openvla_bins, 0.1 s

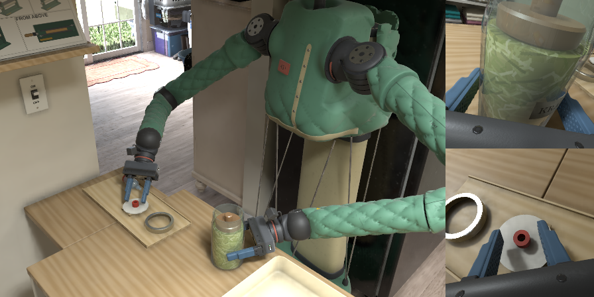R -284 162 1422, -14 92 -37, -99 -10 14, 46. L 14 264 1212, -97 24 -8, -19 -48 86, 91. Base. Camera 874, 2 -88 -48

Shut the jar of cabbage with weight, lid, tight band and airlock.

128 129 129 128 128 128 106 128 128 128 128 128 128 162 128 128 128
